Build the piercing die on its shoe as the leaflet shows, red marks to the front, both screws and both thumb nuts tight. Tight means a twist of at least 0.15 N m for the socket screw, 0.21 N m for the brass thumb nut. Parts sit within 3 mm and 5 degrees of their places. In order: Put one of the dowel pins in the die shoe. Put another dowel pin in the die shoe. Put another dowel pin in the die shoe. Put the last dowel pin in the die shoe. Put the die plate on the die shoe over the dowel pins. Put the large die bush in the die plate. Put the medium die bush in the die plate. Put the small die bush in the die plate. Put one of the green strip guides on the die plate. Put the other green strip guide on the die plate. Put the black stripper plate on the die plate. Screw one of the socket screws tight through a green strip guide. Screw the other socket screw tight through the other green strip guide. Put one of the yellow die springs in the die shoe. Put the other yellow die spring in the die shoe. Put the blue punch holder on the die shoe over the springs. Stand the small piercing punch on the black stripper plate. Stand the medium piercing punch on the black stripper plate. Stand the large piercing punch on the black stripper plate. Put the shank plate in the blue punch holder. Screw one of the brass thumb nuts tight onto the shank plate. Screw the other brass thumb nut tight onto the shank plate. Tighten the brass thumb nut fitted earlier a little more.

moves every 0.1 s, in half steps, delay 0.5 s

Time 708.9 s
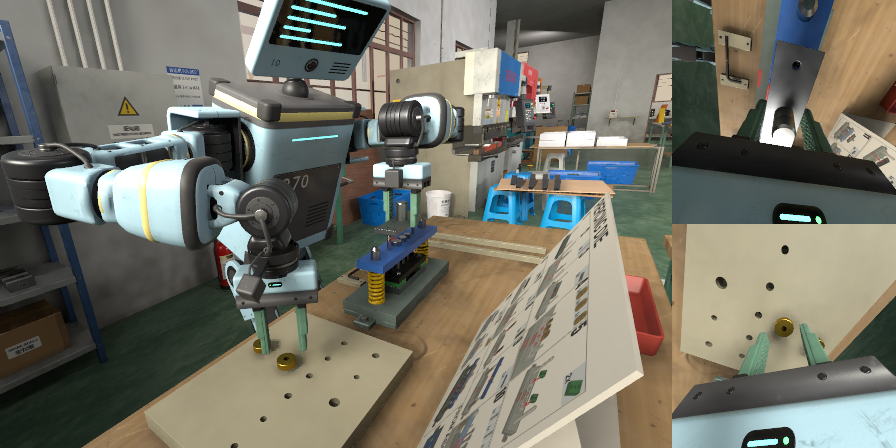C516 R474580359500600500400500494043e398513369 L531553428501600500580500440048e574504491

L500506500
L500506500
L500506500
L500506502
L500506502
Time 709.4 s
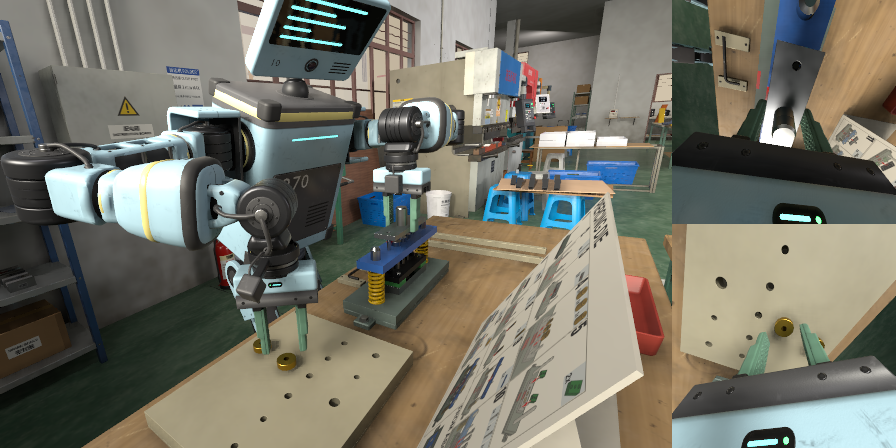C516 R474580359500600500400500494043e398513369 L531556428501600500579500439048e574505491

L500506500
L500502500
hold
hold
R500514500 L500500500500500500514
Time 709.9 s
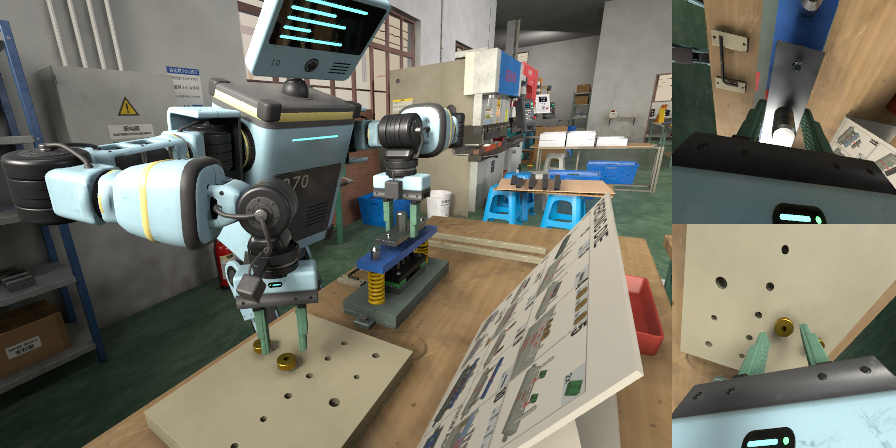C516 R474580359500600500400500494043e398513369 L531559428501600500579500439048e574507491

R500530500 L500500500500500500509
R500534500
R500528500
R500516500
R500506500
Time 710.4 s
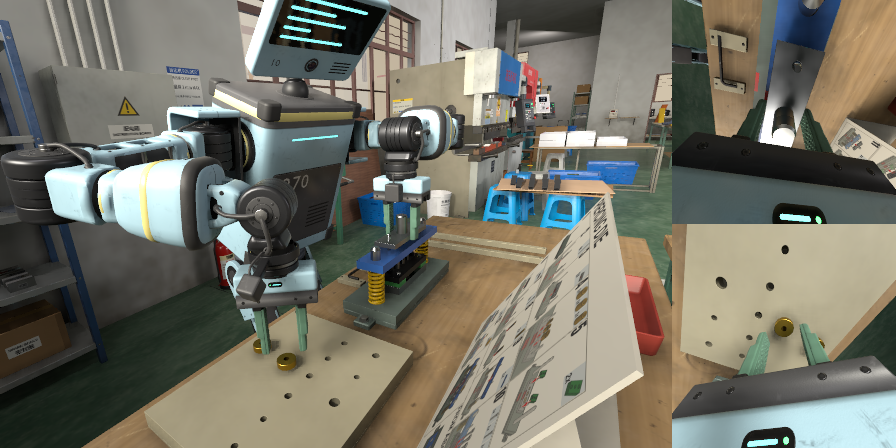C516 R474580359500600500400500494043e398513369 L531561428501600500579500439048e574508491

R500502500
hold
R500500500500500500460
R500500500500500500460
R500500500500500500460
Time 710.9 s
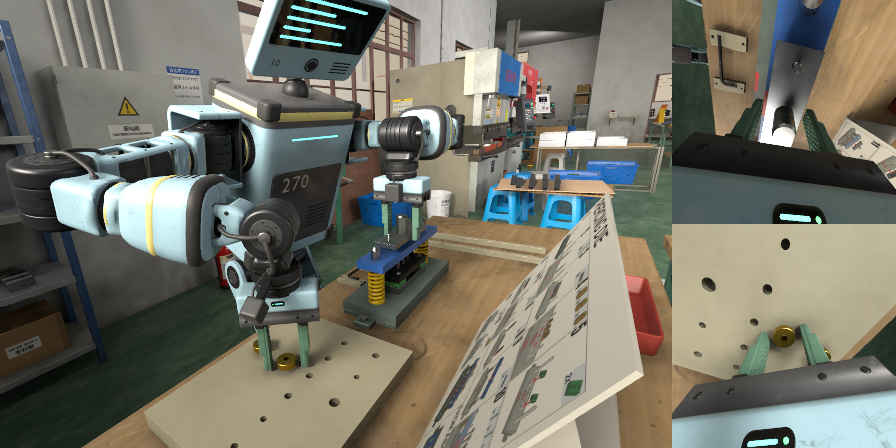C516 R474587359500600500400500493043e399515369 L531560428500600500579500439057e574508491

R500500500500500500470
hold
hold
R500478500 L500480500
R500454502 L500456502
R503428505500496500500 L504432511
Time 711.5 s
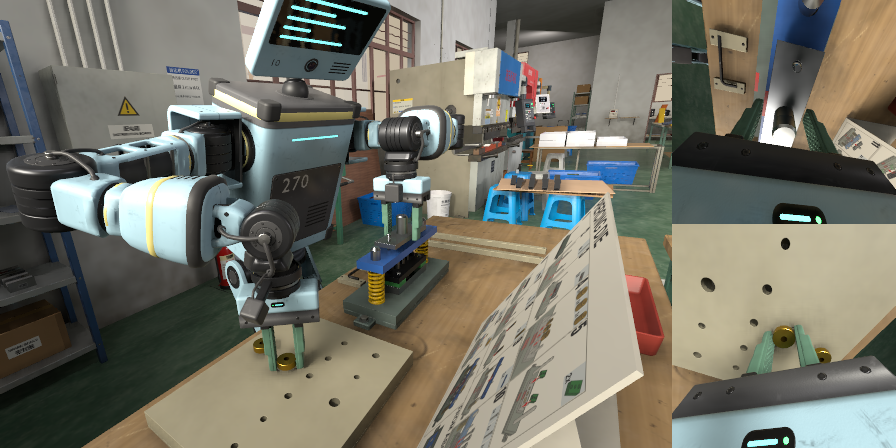C516 R474587359500600500400500493029e399515369 L531561428500600500579500439057e574508491

R508412511500492500500e502472498 L513420522500500500488e509452520
R517404523500484500500e511470496 L528422543
R526408532500476500500e521474493 L539438564
R536418546500466502500e536478489 L549462578
R545422553500460502500 L554476585
R551440562500452502500 L556492589
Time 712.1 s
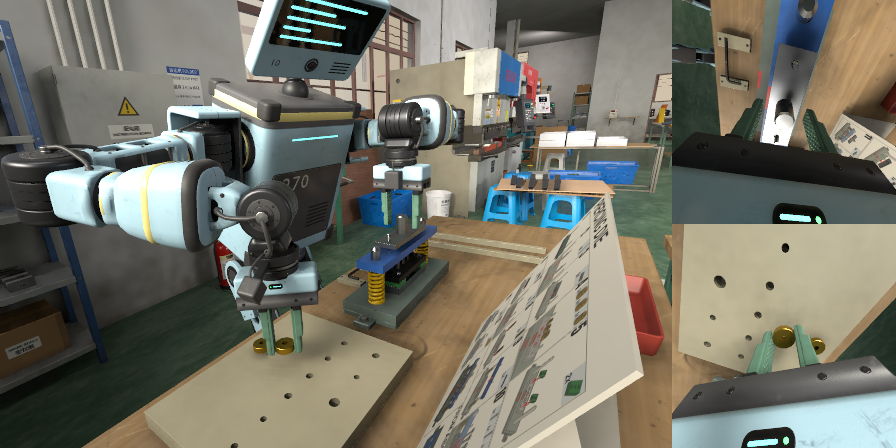C516 R474578360500600500400500492028e398513369 L531552429501600500579500439057e574504492

R558452569500448500500 L558498589
R562464574502444500500 L556502589
R564472576502442500500e584484494 L556502589
R565482578500442500500e587482499 L556502587e514508607
R565490580500440500500e590486505 L556504587e508510610
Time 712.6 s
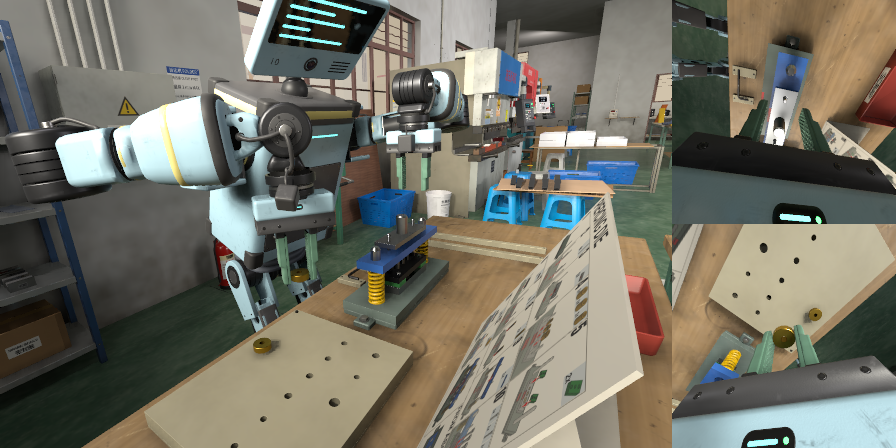C516 R481556368500600499404500471028e406506367 L541537444501600500579499439045e584496510

R567494579500440498500e593492512 L552506585e498510607
R567500579502440500500e593496516 L547512576
R567500579502440500500 L531520547
R565500578500440500500 L513528520
R565498578500440498500 L503520505500500500500
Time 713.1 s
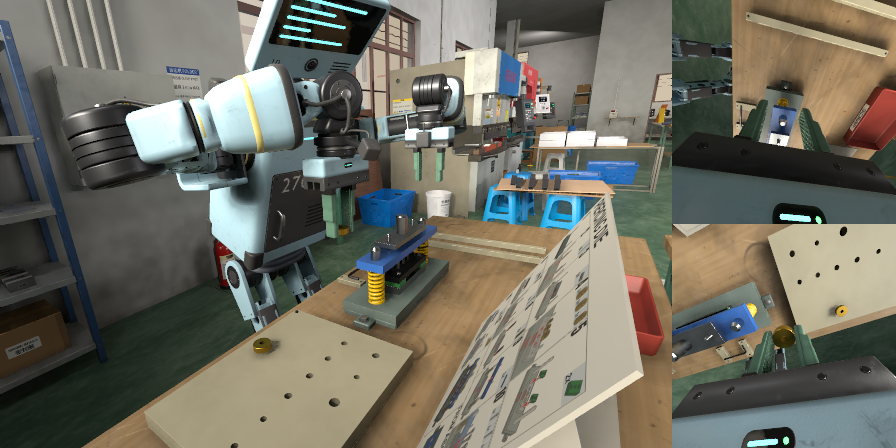C516 R500545391499600500436500423028e428501365 L558537471501600500579500439045e591500538

R567500579500440498500 L500510500
R567502581500440500500e588494549
R565504578500440500500e583496555
R560514574502444500500e571504553
R551526562502452500500
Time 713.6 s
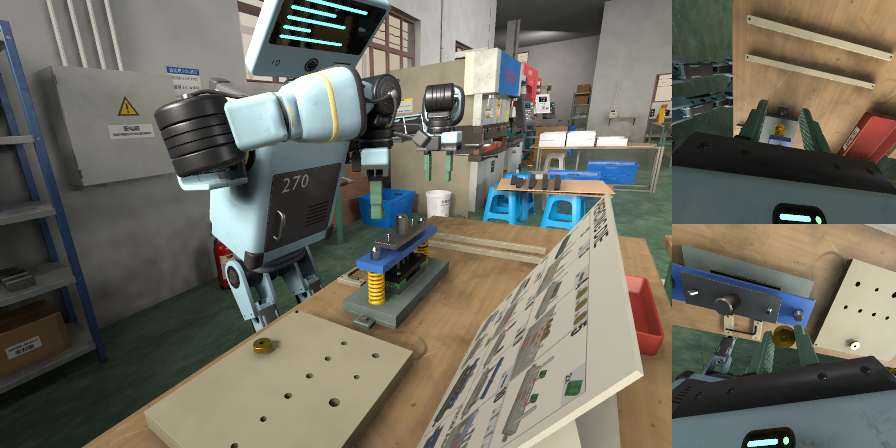C516 R518544413499600500490500401028e455500371 L568542487501600500579500439045e590503559

R533534537500472498500
R512534512500490498500
R500524500
R498512498
hold
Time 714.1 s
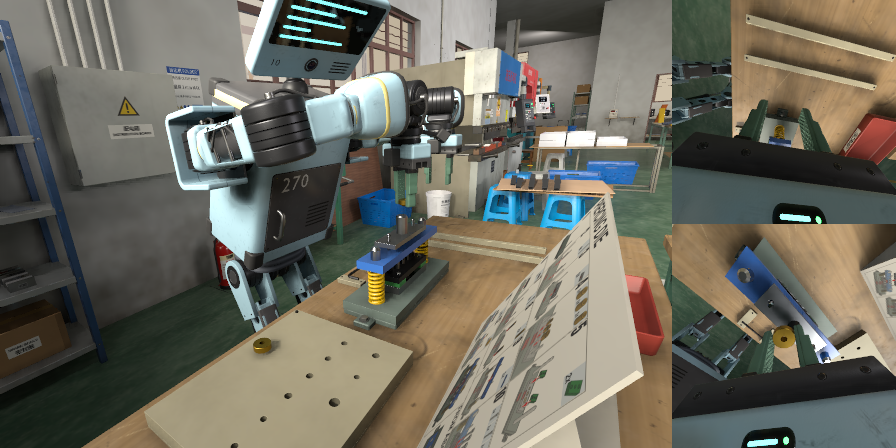C516 R536545435499600501545501411028e478500385 L568543487501600500579500439045e590504559

hold
hold
hold
hold
hold
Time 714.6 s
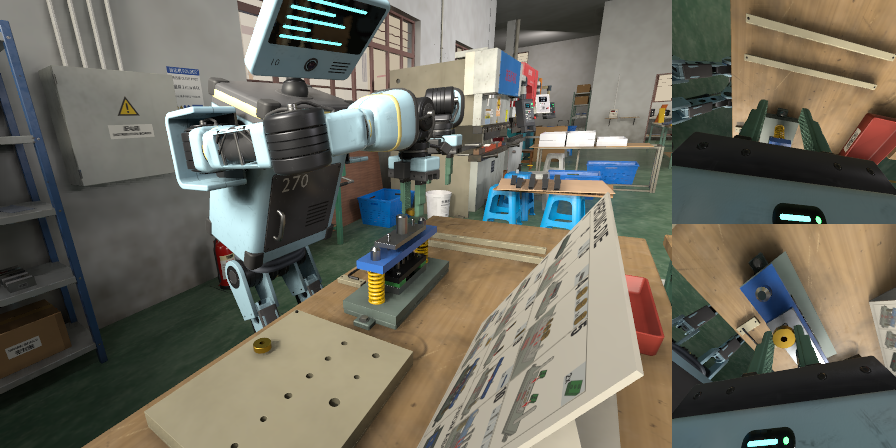C516 R540552440500600501557501418028e483504388 L568543487501600500579500439045e590504559

hold
R500500500
R500502500
R500506500
R500508500
R500510498
R500510498
R500510500
R500510500
R500510500
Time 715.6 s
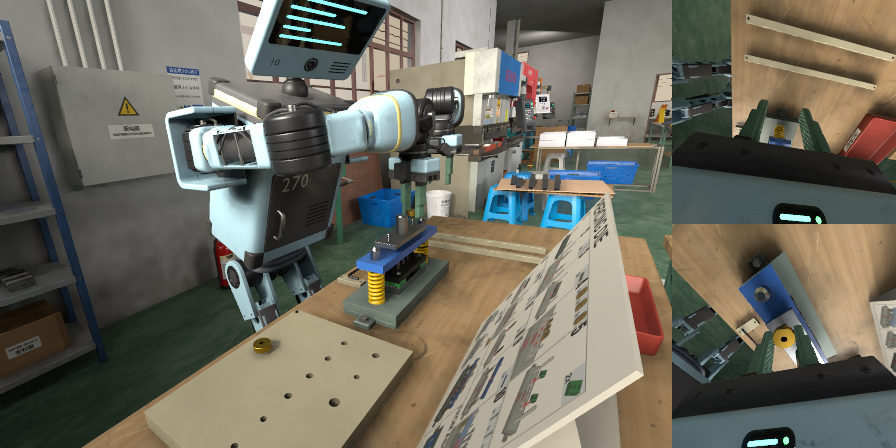C516 R540553440500600501556501417028e483504388 L568543487501600500579500439045e590504559

R500510500
R500508500
hold
R500500500
hold
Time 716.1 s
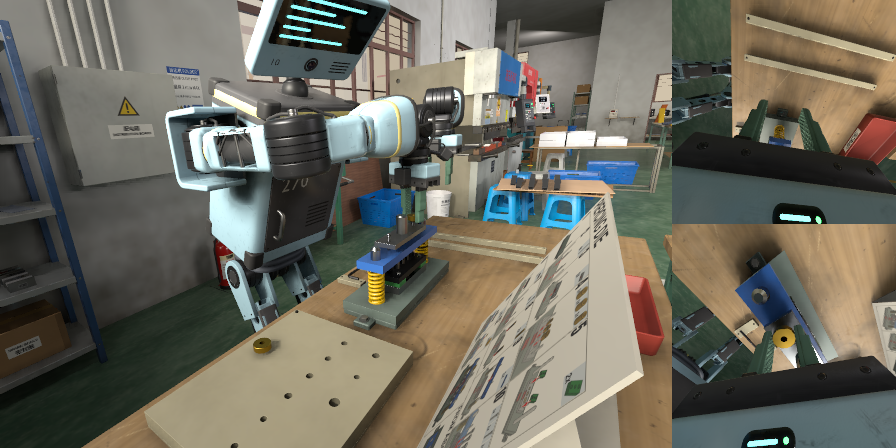C516 R540556439500600501556501417028e483506388 L568543487501600500579500439045e590504559

hold
hold
hold
hold
R500500500500548500500
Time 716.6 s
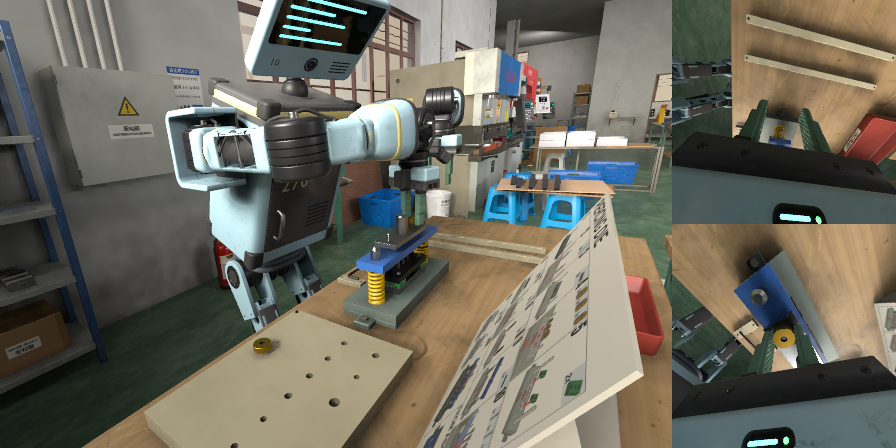C516 R540557439500600501557501418028e483507388 L568543487501600500579500439045e590504559

R502500500500596500500
R502500500500610500500
R502500500500610500500e500496500
R502500500500612500500
R502500500500612500500
R502500498500612500500e500496500
R502500498500612500500
R502500498500612500500
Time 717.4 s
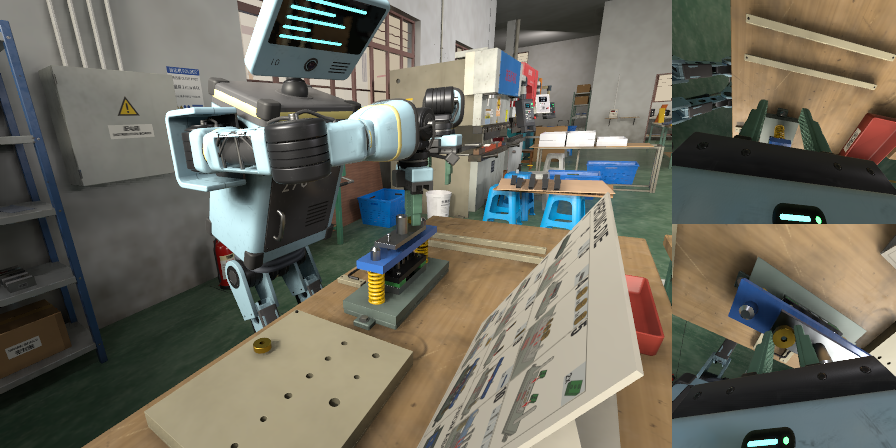C516 R540557439500600501503501400028e483508388 L568543487501600500579500439045e590504559

R502500498500612500500
R502500498500612500500e500494500
R502500498498612500500
R502500498498612500500
R502500498500612500500
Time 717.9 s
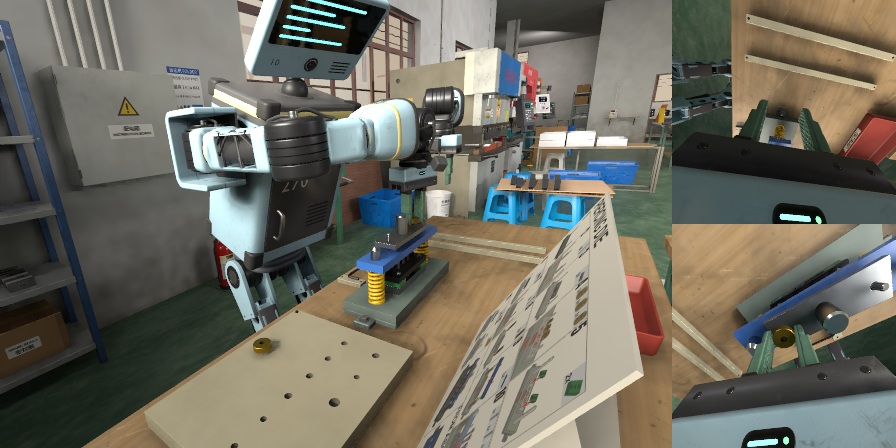C516 R540557439499600501414500449028e483507388 L568543487501600500579500439045e590504559

R502500498500612500500e500496500
R502498498498612500500
R502498498498612500500
R502498498498612500500
R502498498498612498500e500494500
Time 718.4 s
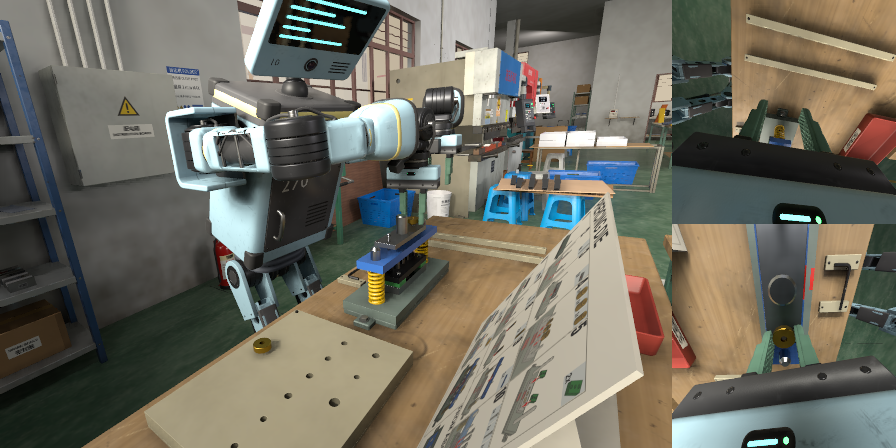C516 R540557439500600501414499551028e483506388 L568543487501600500579500439045e590504559

R502498498498612498500
R502498498498612500500
R502498498498612500500e500494500
R502498498498612500500
R502498498498612500500
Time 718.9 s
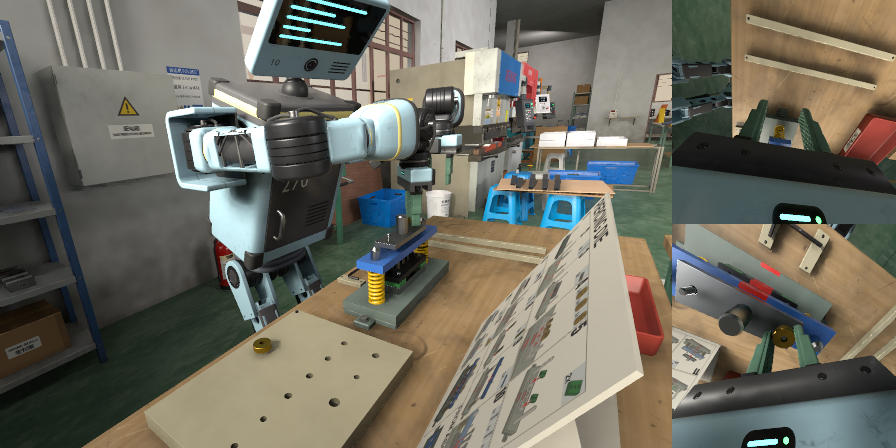C516 R540557439499600501503499600028e483507388 L568543487501600500579500439045e590504559

R502498498498612500500e500492502
R502498498498612500500
R502498498498610500500
R502498498500578500500
R502498498500532500500
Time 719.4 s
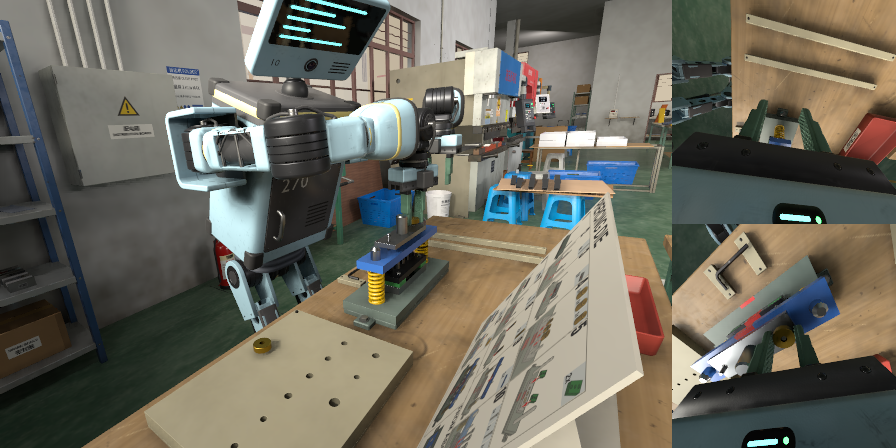C516 R540557439499600501584500555028e483506388 L568543487501600500579500439045e590504559

hold
hold
R500500500
hold
hold
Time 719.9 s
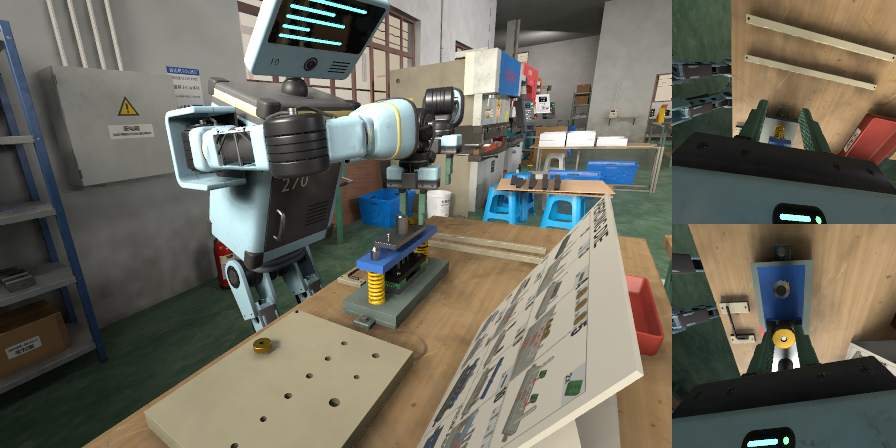C516 R540557439500600501588501453028e483506388 L568543487501600500579500439045e590504559

hold
R500500498500452500514
R502498498500406500507
R502498498500388502500
R500500500500384500500e502496502
R500500502500384500500
R500500500500384500500
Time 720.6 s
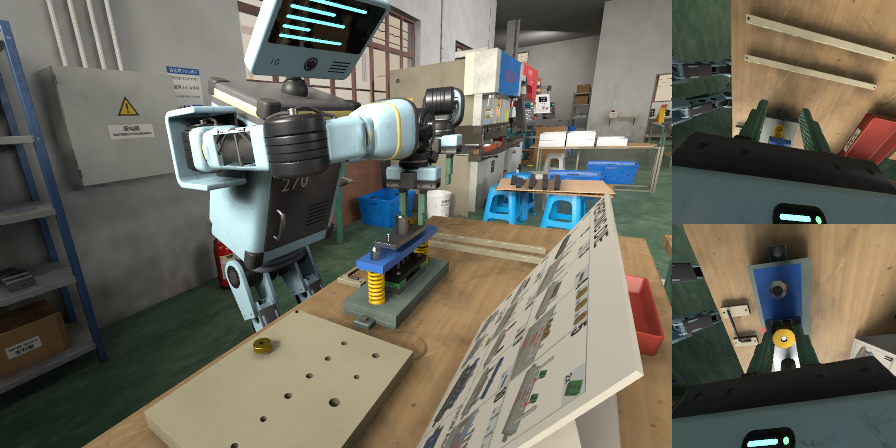C516 R540557439500600501589501455028e483506388 L568543487501600500579500439045e590504559

R500502500500382500500
R500500500500384500500e498498498
R500498500500386500500
R500498500500388500500
R500500500500388500500e500500500
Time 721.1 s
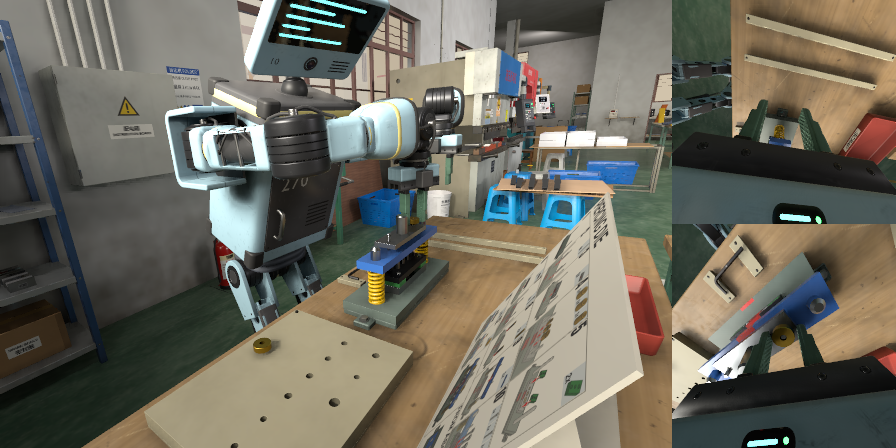C516 R540557439500600501582500557035e483506388 L568543487501600500579500439045e590504559

R500502500500388502500
R500500500500390502500
R500500500500390500500e500498500
R500500500500388500500
R500500500500388500500
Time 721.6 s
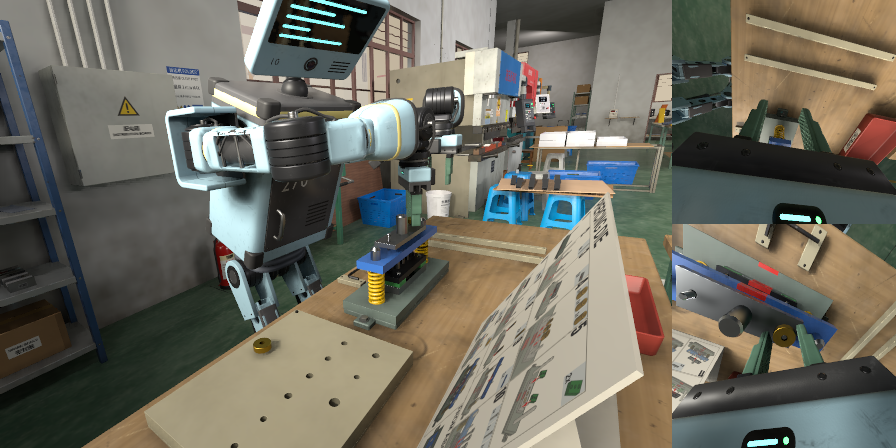C516 R540557439500600501487499599035e483507388 L568543487501600500579500439045e590504559

R500500500500390500500
R500500500500390500500e500496500
R500500500500390500500
R500498500500390500500
R500500500502388500500
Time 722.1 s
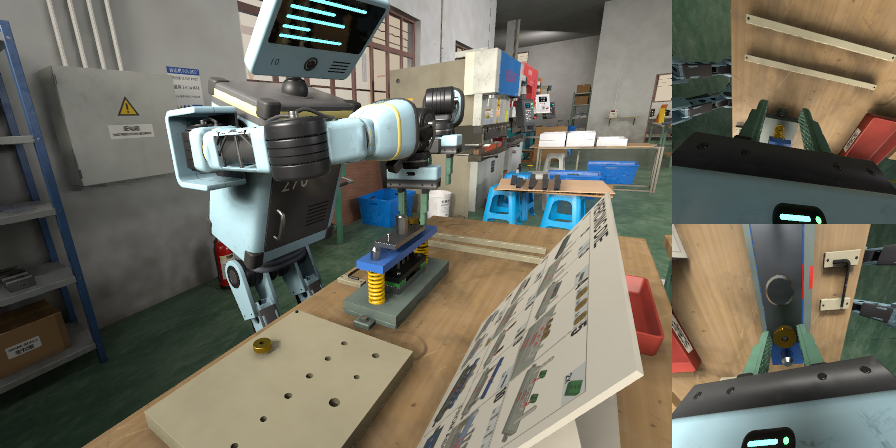C516 R540557439500600501407499536035e483507388 L568543487501600500579500439045e590504559

R500500500500388500500e500498500
R500500500500390500500
R500500500500388500500
R500500500500388500500e500498500
R500500500500386500500
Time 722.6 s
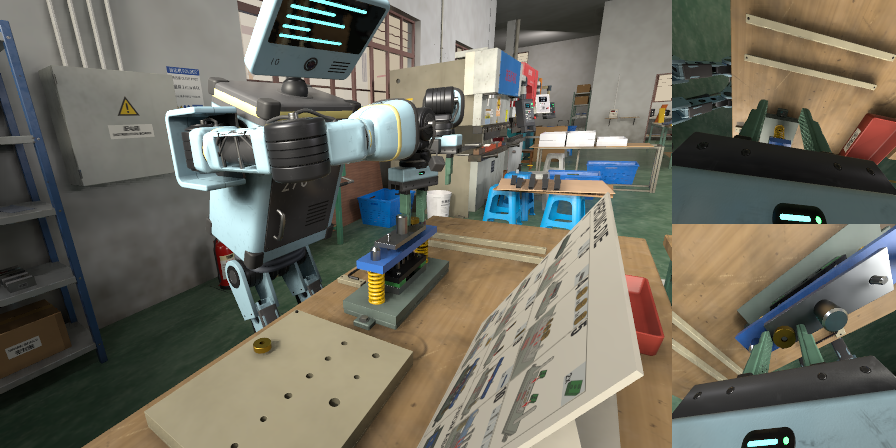C516 R540557439500600501423501437035e483507388 L568543487501600500579500439045e590504559

R500500500500396500500
R500500500500438500500
hold
hold
R500500500500508500464
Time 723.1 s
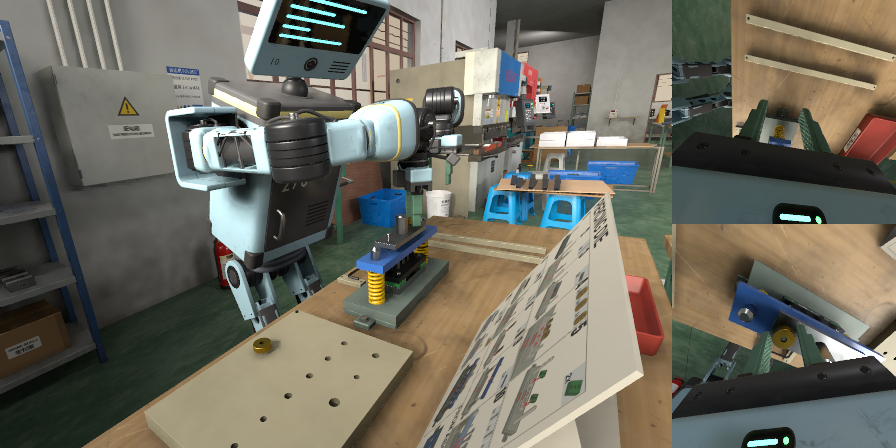C516 R540557439500600501518501402035e483507388 L568543487501600500579500439045e590504559

R500502500500548500500e500494500
R500502500500590500500
R500502498500608500500
R500502498500612500500
R500502500500612500500e500496500
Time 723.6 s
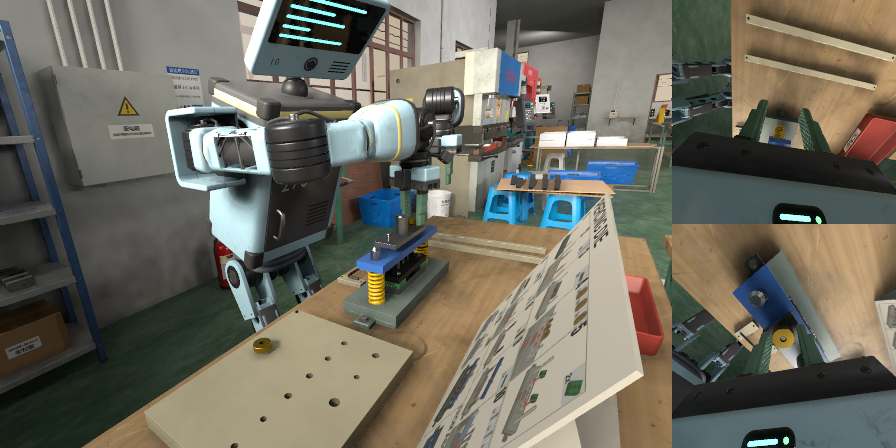C516 R541557439500600501553501415035e483508388 L568543487501600500579500439045e590504559

R500502500500612500500
R500502500500612500500
R500502500500612500500
R500502500500612500500e500498500
R500502500500612500500
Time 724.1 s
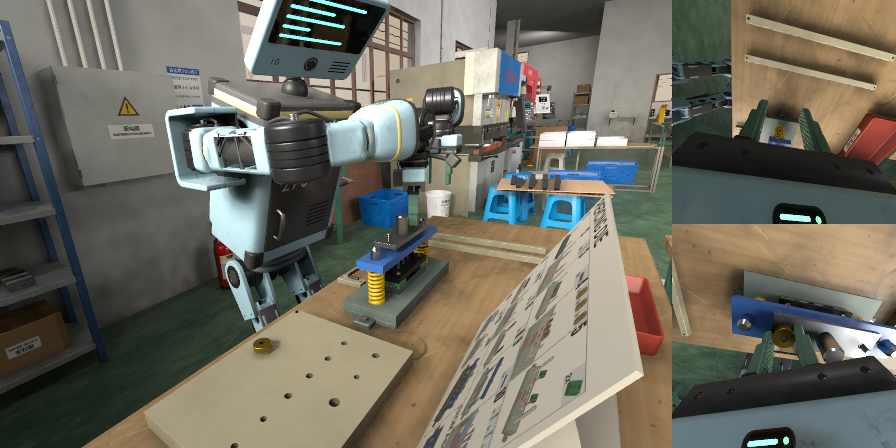C516 R540557439500600501469501405028e483508388 L568543487501600500579500439045e590504559

R500502500500612500500
R500502500500612500500
R500502500498612500500e500496500
R500502500498612500500
R500502500500612500500
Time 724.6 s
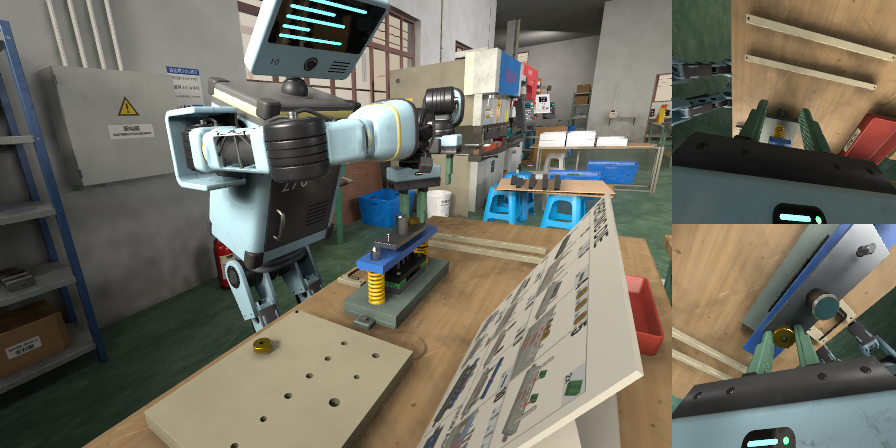C516 R540557439500600501402500481028e482507388 L568543487501600500579500439045e590504559

R502502500500610500500e500498500
R502502500500610500500
R502502500500612500500
R500502498498612500500
R500502498498612500500e500496500
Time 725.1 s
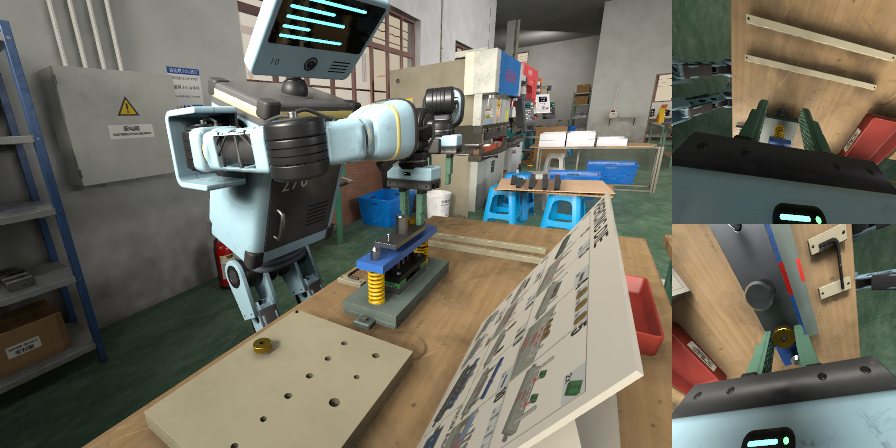C516 R540557439500600501437499577028e482507388 L568543487501600500579500439045e590504559

R500502498500612500500
R500502498500612500500
R500502498498612500500e502496502
R500502498498612500500
R500502498500612500500
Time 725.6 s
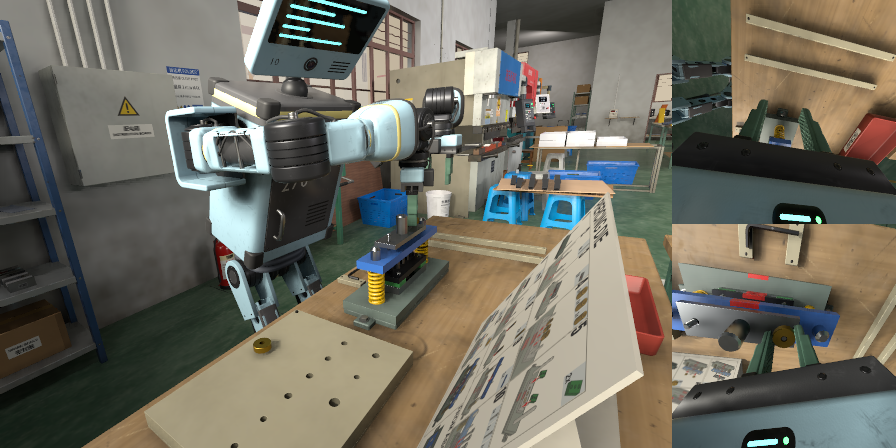C516 R540557440500600501537499593028e483507388 L568543487501600500579500439045e590504559

R500502498500612502500
R500502498500610502500e502496500
R500502498500578500500
R500502498500534500500
hold
